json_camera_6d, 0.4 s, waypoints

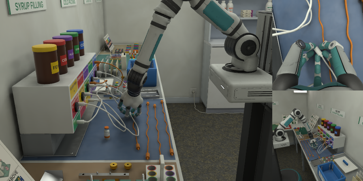R -35 109 1357, -16 67 72, 32 73 -60, 26, tips 0 -22 146, 19 -6 145, 13 18 146, -12 16 145, -19 -6 145. Base. Camera 1375, -2 -94 -33
{"arm": {"position": [-0.035, 0.109, 1.357], "rotation": [0.933, -0.141, 0.333, 0.325, 0.728, -0.603], "gripper": 0.026, "thumb": [0.000, -0.022, 0.146], "index": [0.019, -0.006, 0.145], "middle": [0.013, 0.018, 0.146], "ring": [-0.012, 0.016, 0.145], "little": [-0.019, -0.006, 0.145]}, "base": [0.000, 0.000, 0.000]}

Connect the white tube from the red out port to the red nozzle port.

{"arm": {"position": [-0.034, 0.102, 1.347], "rotation": [0.933, -0.130, 0.336, 0.216, 0.949, -0.230], "gripper": 0.024, "thumb": [0.000, -0.021, 0.145], "index": [0.020, -0.006, 0.145], "middle": [0.012, 0.016, 0.145], "ring": [-0.011, 0.016, 0.145], "little": [-0.019, -0.006, 0.145]}, "base": [0.000, 0.000, 0.000]}
